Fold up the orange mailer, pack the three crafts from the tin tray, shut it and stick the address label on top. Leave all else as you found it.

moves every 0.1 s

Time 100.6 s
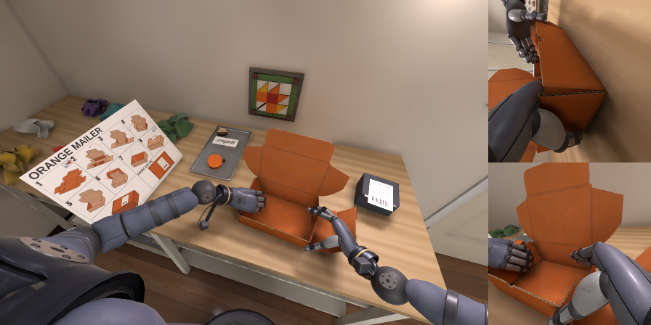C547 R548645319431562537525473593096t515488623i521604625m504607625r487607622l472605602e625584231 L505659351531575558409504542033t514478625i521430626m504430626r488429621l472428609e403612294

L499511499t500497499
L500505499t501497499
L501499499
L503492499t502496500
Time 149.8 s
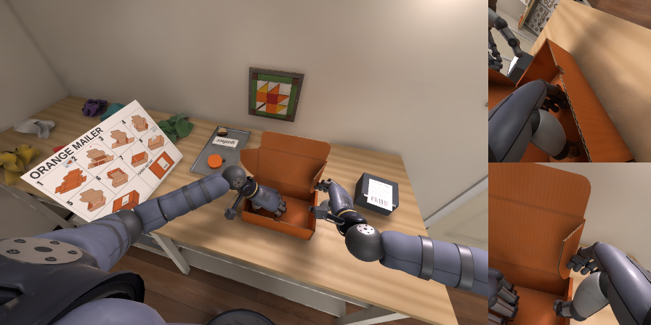C547 R553632340474582551541462583057t515510624i520580625m504584625r487585621l473587609e620573257 L519660343510597522405502533061t515493624i520417625m504416625r488415622l472413609e423615307

R487507528512499491500e481516521
R492509526511499492500i502504501
R497510522509499493500
R500510520507498495500i501504501
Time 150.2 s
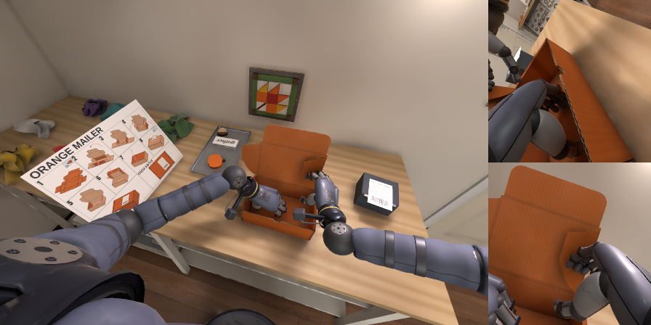C547 R550634350483575564534444575058t515510624i522582626m504583625r487585621l473587609e613580264 L519660343510597522405502533061t514493624i520417625m504416625r488415622l472413609e423615307

R501505507502499499500i500503500m501502500
R501497486495501503500e509493493
R505493473491501506500e517486485
R512494470491501506500i499502500m500501501e520485479
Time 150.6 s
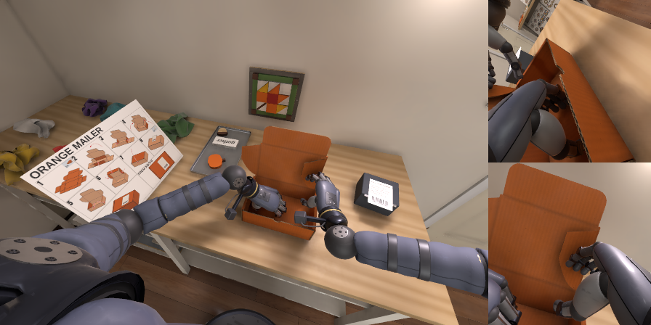C547 R550633345481577561536447577060t515510624i522584626m504585625r487585621l473587609e615579261 L519660342510597522405502533061t514492623i520417625m504416625r488415622l472413609e423615307

R517498474491501506500i499502500
R520501481492500506500m500499500
R524502488492500506500
R528501493492500506500i500499500e516482478
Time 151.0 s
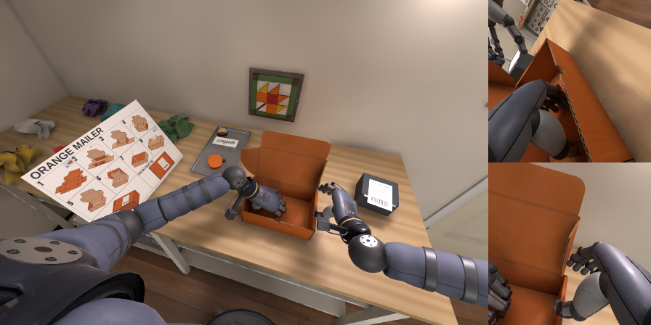C547 R558633336474581553541460582060t515510624i521586626m504584625r487585621l473587609e623574250 L519660343510597522405502532061t514493624i520417625m504416625r488415622l472413609e423615307

R529501497493500506500e514481480
R527501500494500505500
R520500499494496503500
R511497495494490500500
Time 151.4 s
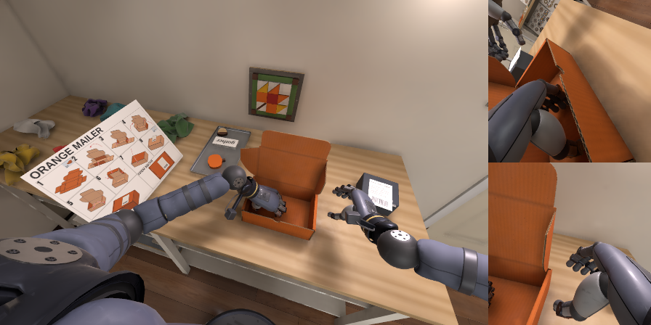C547 R568633334468583546542469585060t515510624i521585626m504584625r487585621l473587609e628566242 L519660343510597522405502533061t514493624i520417625m504416625r488415622l472413609e423615307

R505494492494486497500
R503493491494483497500
R503493490494482497500
R503494490494483497500
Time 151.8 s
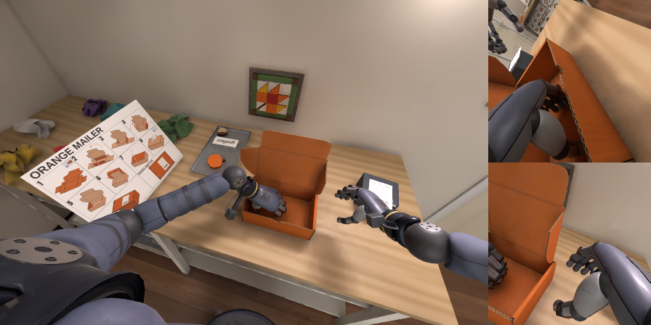C547 R570630328462588528518477596060t515510624i521585626m504584625r487585621l473587609e631556238 L519660343510597522405502532061t514493624i520417625m504416625r488415622l472413609e423615307

R502494492494483497500
R502495493495485497500
R502496496496489498500
R502499499
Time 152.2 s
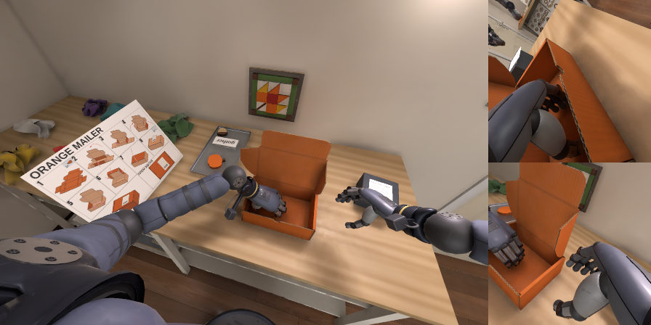C547 R571627323461591514496483598060t515510624i521585626m504584625r487585621l473587609e630543240 L519660343510597522405502533061t514493624i520417625m504416625r488415622l472413609e423615307

hold
hold
hold
R497501501500498499500 L499493501499500501500
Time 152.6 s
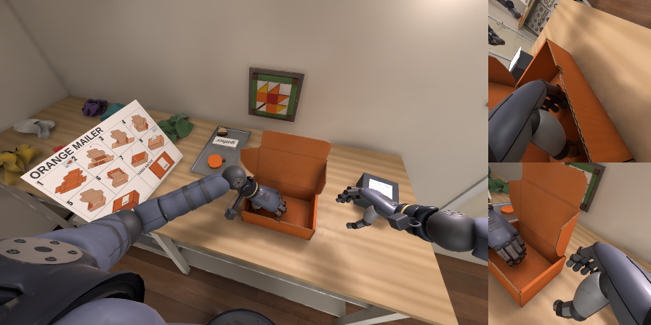C547 R571627323461591513494484599060t515510624i521585626m504584625r487585621l473587609e629542240 L518660342509597521405502532061t515492624i520416625m504416625r488415622l472413609e423615307

R494501501500495497500 L500473501499499501500
R493501500501494497500 L501455503t500500501i500499500
R493500498501494497500 L498452501
R492500497501493497500 L497457500
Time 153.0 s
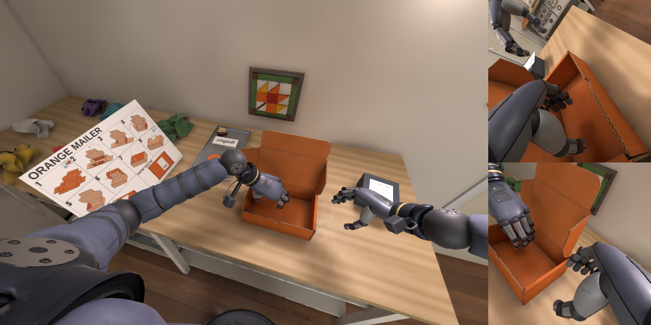C547 R568627322465593510485483597060t515510624i521585626m504584625r487585621l473587609e628540242 L518642342509597521405502532060t515491625i521416626m504416625r488415622l472413609e422611311

R492500498501493497500 L495467501499499500500
R492502499500493497500 L491480504495495499500
R491501499500492496500 L488490506491491498500
R491500499501492496500 L485495506489488498500
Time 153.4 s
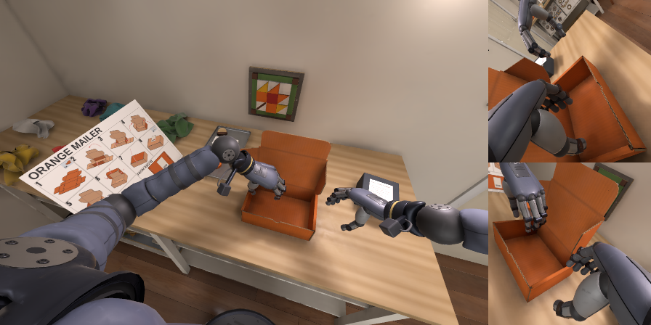C547 R564627321469595507473484595060t515510624i521585626m504584625r487585621l473587609e626537246 L514634344509599513403506522060t515491625i521416625m504416625r488415622l472413609e419608312

R490500498501493497500 L484496506488487498500
R491501498500493497500 L484496506488487497500
R492501498500493496500 L484496506488486497500
R492501499501493496500 L484496507487486497500e490502492
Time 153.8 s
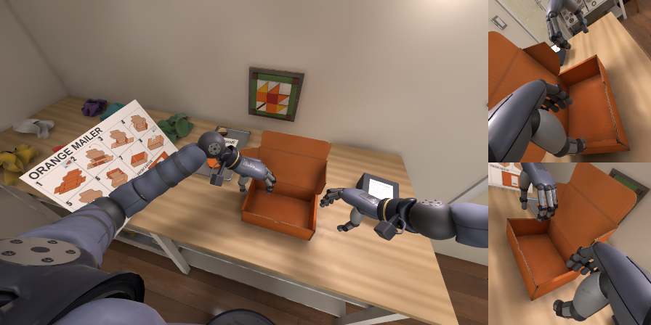C547 R560628320473596505462485591060t515510624i521585626m504584625r487585621l473587609e624534250 L507632346512599496401512500060t515491625i521416625m504416625r488415622l472413609e413607310

R492501499501493497500 L484496507487486497500
R493501498500494498500 L484496506488487498500
R494500498500495498500 L484496506488487498500
R494500499501495497500 L485496506488487497500
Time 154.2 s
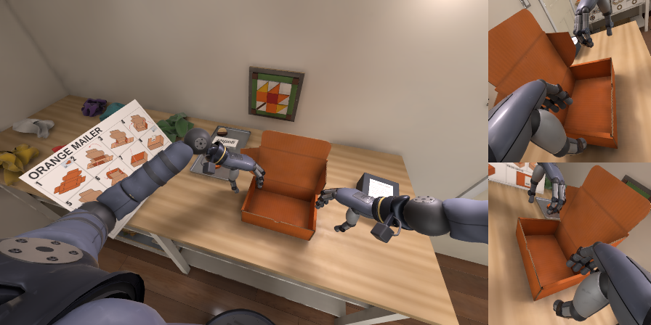C547 R557628320476597503453486587060t515510624i521585626m504584625r487585621l473587609e621532254 L500630348519596481404514477060t515491625i521416625m504416625r488415622l472413609e408607307

R493501500501494497500 L486497506489487497500
R490502503502491496500 L487499506492489498500
R487503506504487494500 L490500506494490498500
R486504508506485492500 L491500507495490498500
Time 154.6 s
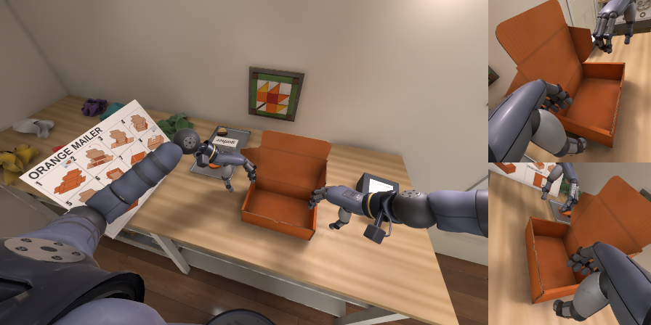C547 R554629321482598504441486580060t515510624i521585626m504584625r487585621l473587609e618531259 L496629350525593473409514461060t515491625i521416625m504416625r488415622l472413609e404606304

R485505508506485492500 L489499508496490498500
R485504508506485492500 L488499508496489498500
R485504508506484492500 L488499508495488497500
R485504509506484492500 L488500508495488497500
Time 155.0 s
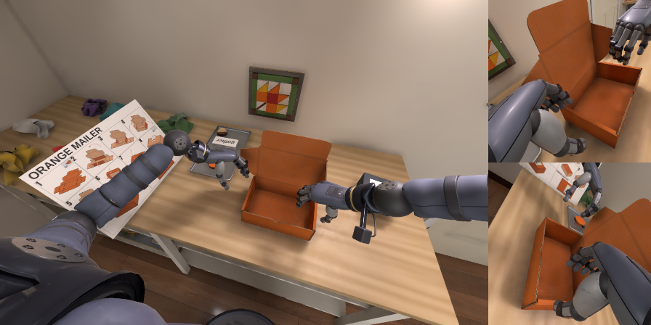C547 R547631326494599511420489560060t515510624i521585626m504584625r487585621l473587609e611529268 L490628354535589472419513443060t515491625i521416625m504416625r488415622l472413609e400606300

R485505508505485492500 L488500509495488497500
R485505508505485493500 L489500509495487497500
R486505508505485493500 L489500508495487497500
R487505508505487493500 L491499508495487497500
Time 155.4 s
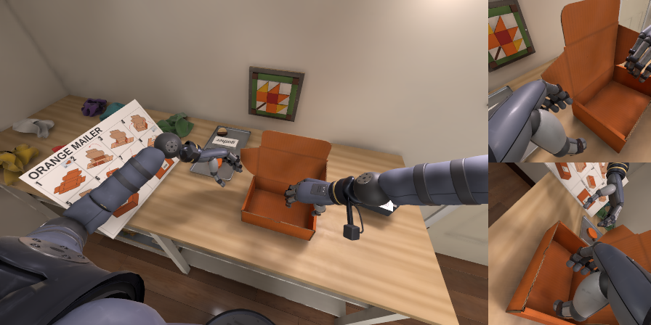C547 R542633329502599517409494542060t515510624i521585626m504584625r487585621l473587609e603528276 L486628358543586472430512429060t515491625i521416625m504416625r488415622l472413609e397606296

R488508509505488494500 L492500508494487497500
R493520513503493496500 L494501508494488497500
R498532517501498499500 L497500509495488498500
R500536512 L501501509496487499500
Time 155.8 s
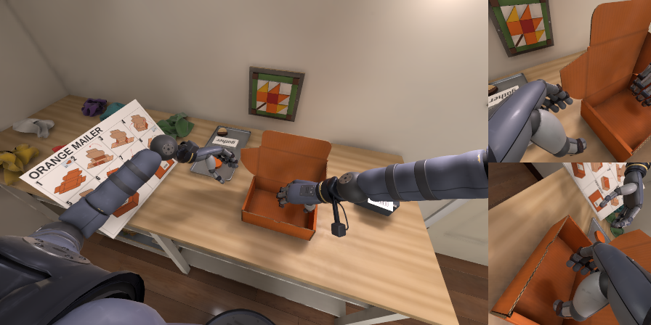C547 R539643336505598522405498531060t515510624i521585626m504584625r487585621l473587609e597535282 L484628362553581475448507415060t515491625i521416625m504416625r488415622l472413609e396606294

R501533504 L503502510497487499500
R501528499 L504502511497487500500
R500525498 L504502512497486501500
R500523500 L504503513498486501500
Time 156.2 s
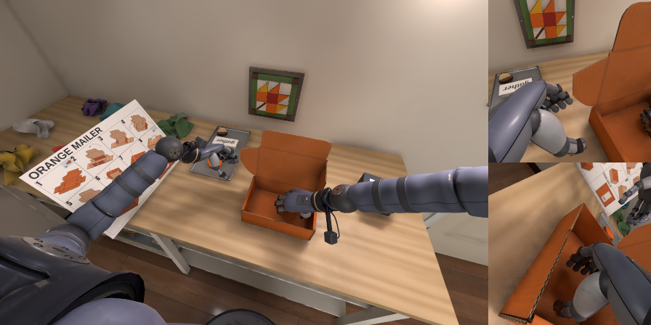C547 R539656336505598522405498531060t515510624i521585626m504584625r487585621l473587609e597548284 L486629368557580482467503406060t515491625i521416625m504416625r488415622l472413609e399609294

R500522500 L505504514498487501500
R500519500 L505503513498489501500
R500515500 L504502511498491501500
R502515499500500499500t500500501 L502503507499494501500
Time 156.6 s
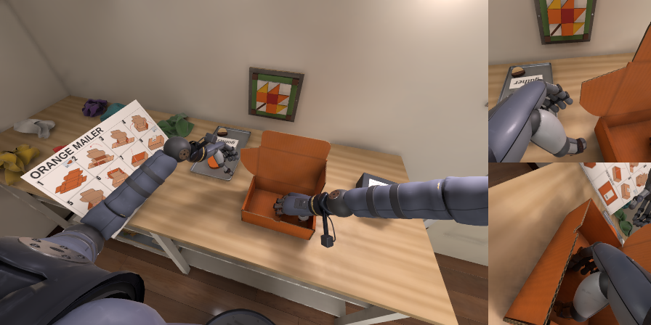C547 R538660338505597523405497531060t514509624i520583625m504584625r487585621l473587609e597554286 L488630374558581489482500402060t515491625i521416625m504416625r488415622l472413609e404612297

hold
hold
Rt502500501i502502500
Ri502503500
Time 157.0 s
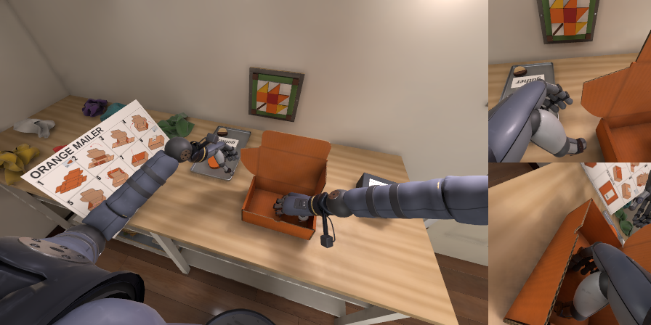C547 R538660337505597523405498531060t514509624i520583625m504584625r487585621l473587609e597554286 L488630374558581490483500402060t515491625i521416625m504416625r488415622l472413609e405613296

hold
Rt503500501i502503501 L502501504
L502502506
Ri502504501 L502503506
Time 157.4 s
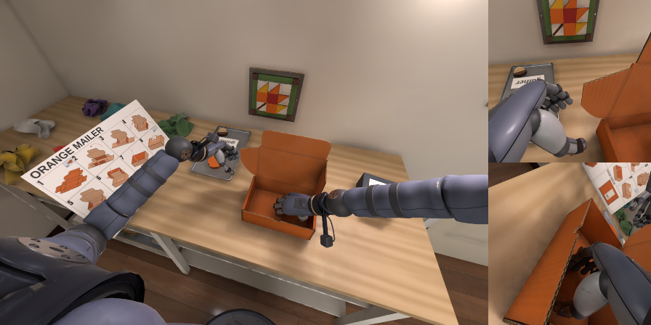C547 R538660337506597523405498531059t514509625i520583625m504584625r487585621l473587609e597554286 L488630375558581490483500402060t515491625i521416625m504416625r488415622l472413609e405613297

hold
Rt503500500i503505500
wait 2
L510502498
L524502491
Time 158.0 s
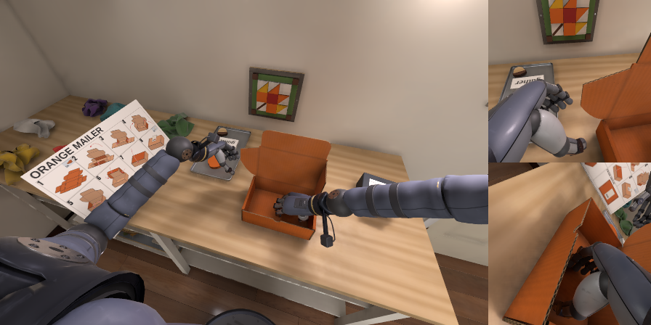C547 R539660337506597523405498531059t515509624i521583625m504584625r487585621l473587609e597554286 L490630374558581490483500402060t515491625i521416625m504416625r488415622l472413609e406613297

Ri502505501 L522502479
L507504466
L498504468501500501500
L500503479504500501500i500502500
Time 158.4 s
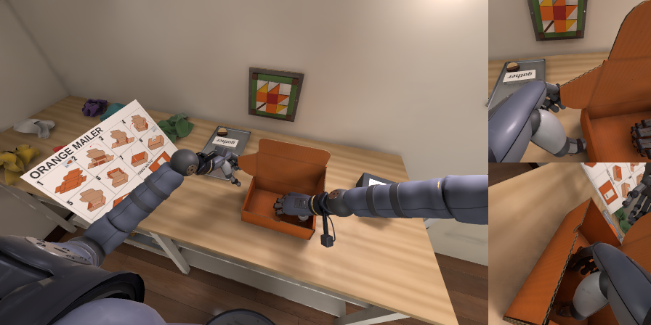C547 R538660337505597523405498531059t515510624i521584625m504584625r487585621l473587609e597554286 L494631362558581491483501401062t515491625i521412625m504416625r488415622l472413609e405616290

L507502488507500502500i501505500
Ri501506500 L513500490510499503500i501507500
L519499490513499503500i501507500
L523499491515500503500i501507500
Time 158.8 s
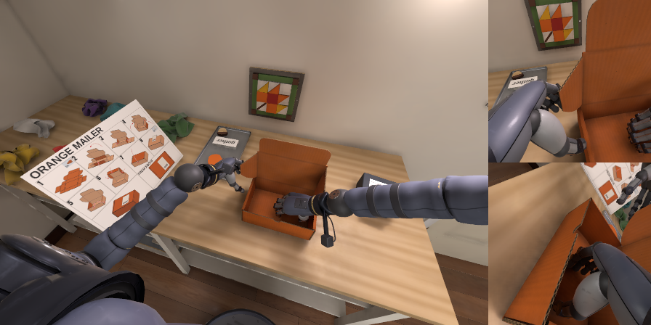C547 R539660337505597523405498531059t515509624i521583625m504584625r487585621l473587609e597554285 L497631357555584502485513402062t515491625i520413625m504416625r488415622l472413609e408621282

Ri502507500 L527500495516500503500
L530501500517500502500i502504500
L532504506517501501500
L531507512517502501500i502500500
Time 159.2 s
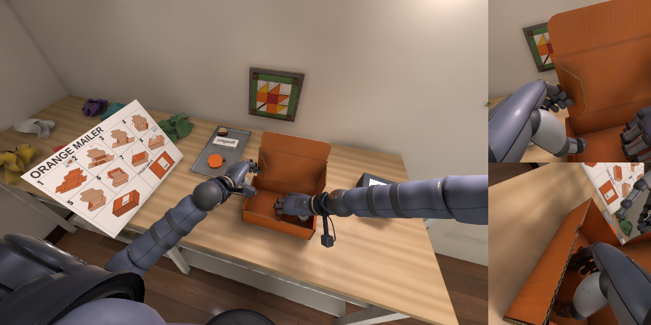C547 R539660337506597523405498531059t515510624i521584625m504584625r487585621l473587609e597554286 L509631356552582526484539409058t515491625i521420625m504416625r488415622l472413609e419628276

L526508516515502501500i502498500
Rt502499501i502507501 L520510518513501500500i501496500
L515511517511501500500i501496501
Rt503498501 L512511516509501500500i499497501
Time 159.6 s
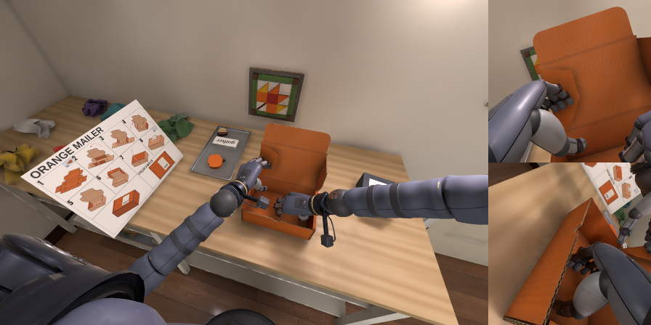C547 R539660338505597523405498531059t515510625i521584626m504584625r487585621l473587609e597554286 L518634362552575541483557420059t515491625i522417625m503417625r488415622l472413609e428631274

L502505505502500500500m501498501
L490497489492499500500i499499500r500498500
L479494482488499501500m501498501
Rt503497500 L473495483488500501500
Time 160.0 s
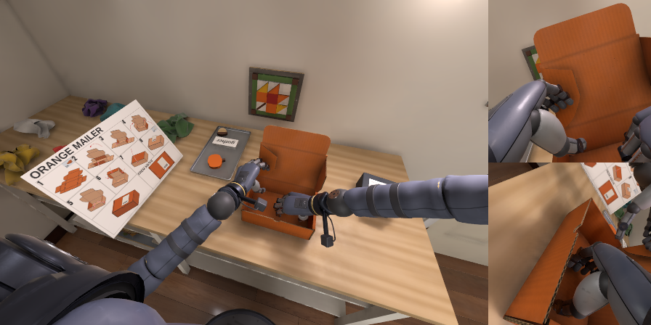C547 R538660337505597523405498531059t515511625i521584626m504584625r487585621l473587609e597554286 L514633358552577538483553417060t515491625i521417626m504416626r488415622l472413609e424630271

L471498490489500500500
Rt503496500i502507499 L473500498490500500500i499498499m499500499
L474502505490500500500e470484511
Ri502508499 L474501512491500499500i500499500e470481516
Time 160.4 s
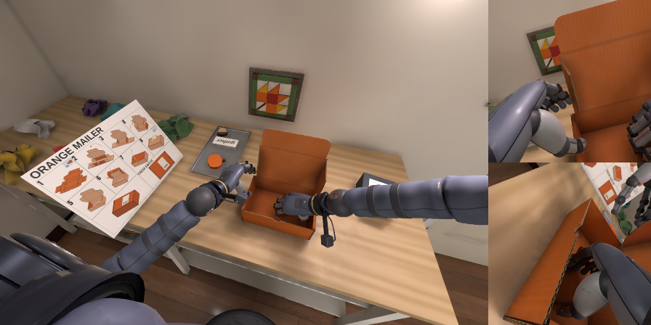C547 R538660337506597523405498531059t515510624i521585625m504584625r487585621l473587609e597554286 L502632355552581526484540410061t515491625i521415625m504415625r488415622l472413609e411625273

Ri502507500 L475502516491500499500i501500500
Rt503496500 L478502517492500500500
R501502500 L485501512494501501500i500501500
R499483501 L493500505497503501500
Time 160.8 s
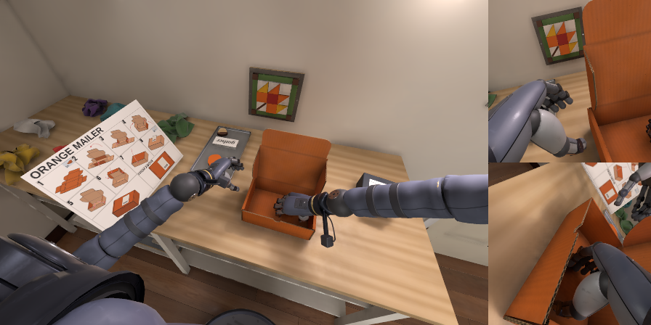C547 R539660337506597522405499531063t516508624i522588625m504584625r487585621l473587609e597553285 L492632360552584517483530406061t515491625i521415625m504415625r488415622l472413609e401617280

R497463501t500499500i501503500 L497499501499504501500
R498451498t498502500i499495500 L497497497499504501500
R499454495i498494500 L497497495499504502500
R499463495t498502500i498495500 L498498497500504502500
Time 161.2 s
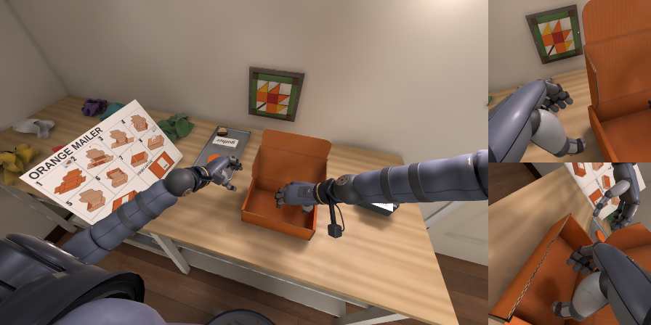C547 R538642336505597522405498531063t516508624i522587625m504584625r487585621l473587609e597536283 L491631359551585512477528407061t515491625i521416625m504415625r488415622l472413609e397613282

R505475493498503502500 L499500499500504501500
R514485490495509505500i500499500 L499500499499504501500
R520491486493512507500 L498499498499504502500
R522493483492513508500 L498498497499505502500
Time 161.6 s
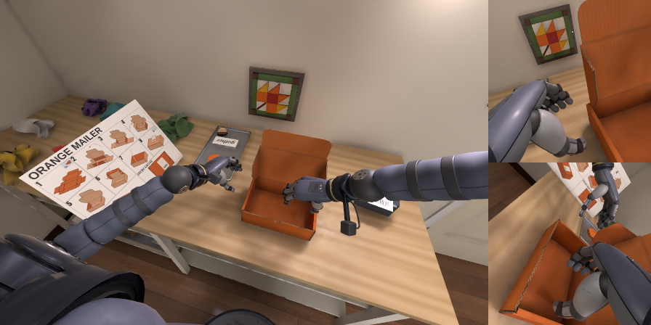C547 R541634332502598517408495539061t515509624i521585625m504584625r487585621l473587609e602529276 L490631358550586509472526408061t515491625i521416625m504415625r488415622l472413609e394609284

R523493482491514508500e525500477 L498497497499505501500
R523494483491515508500e525501475 L497498497499504501500
R523494484491515508500e522499475 L497499497499505502500
R523494485491514508500t500499500i500501500m500501500r500501500l500501500e519498476 L498498498499505502500
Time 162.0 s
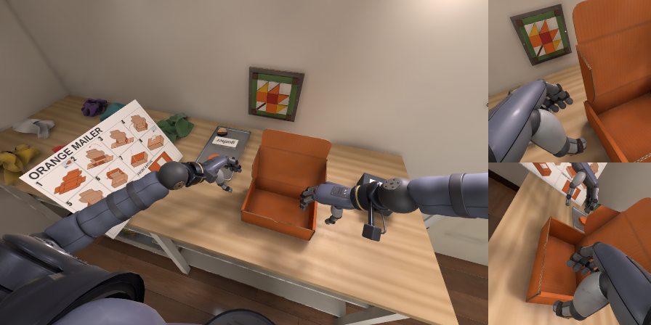C547 R552631323491599504422490562061t515509624i521585625m504584625r487585621l473587609e613529266 L489630356548587504463524410061t515491625i521416625m504415625r488415622l472413609e390604287

R520495489494514508500t500491500i500509500m500510500r500509500l500505499e517500477 L498498498500505501500
R516498494496515507500t500483500i500517500m500518500r500516500l500512496e516504479 L498498498500505501500
R513499499498515506500t500481499i500518499m500520500r500519500l500513495 L497498497499505502500
R511498502499515506500 L497498498499504502500
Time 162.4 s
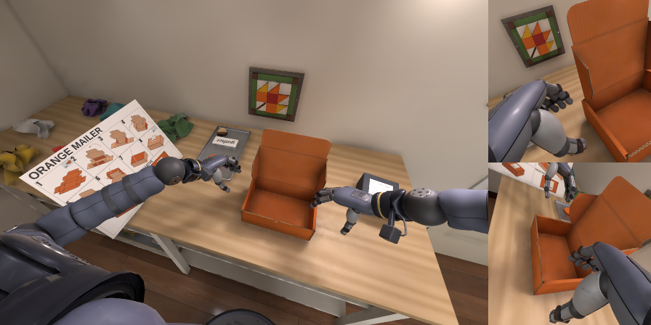C547 R559629320480598501439487578094t515493624i521602625m504601626r487601622l473598606e620531256 L487629355546589499456523413061t515491625i521416625m504415625r488415622l472413609e387599290

R510499503498516506500i500504499l499507496 L498499498499504501500
R510499505498515506500 L498498497499505501500
R509499505499515506500 L497498497499505501500
R510499505499515506500 L498498498499505502500
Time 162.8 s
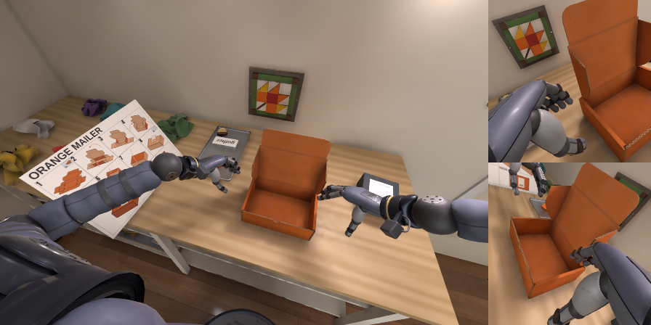C547 R563628322471596504460484590096t515488623i521606624m504606625r487606621l472604602e624535250 L486629354545589495450521416061t515491625i521416625m504415625r488415622l472413609e385595292

R510499504499515506500l500499501 L498498498499504502500
R511499503499515506500l500500501 L498498498500504501500
R513499501498515506500 L498499498500504501500
R514498499498516506500 L498499498499504501500
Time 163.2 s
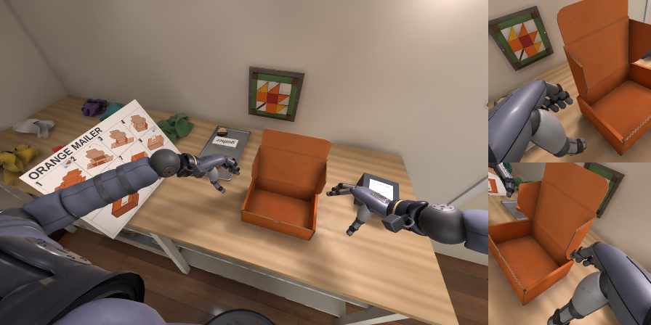C547 R568627323464593510484484597096t515488623i521606624m504606625r487606621l472603603e627539244 L485628353542590492444519419061t515491625i521416625m504415625r488415622l472413609e383592294

R520497491498515509500 L498499498499504501500
R530497481498513512500l500502499 L498498498499503501500
R537496473498512513500 L499498497500503501500
R538495471498511513500 L499498497500504502500
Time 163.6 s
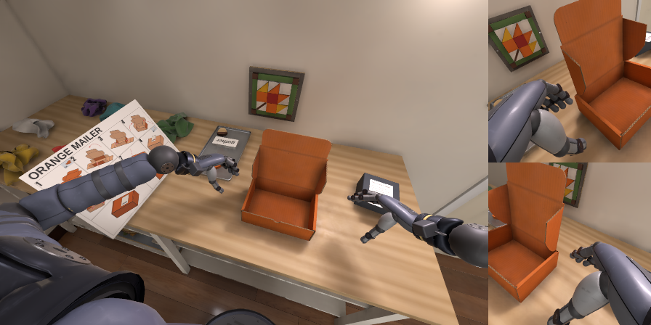C547 R579626316452586516507486599096t515488623i521606624m504606625r487606621l472604603e632543226 L485627352540591489440517422061t515491625i521416625m504415625r488415622l472413609e383589295

R527496479498507510500
R511499491499503504500 L499500500
hold
hold
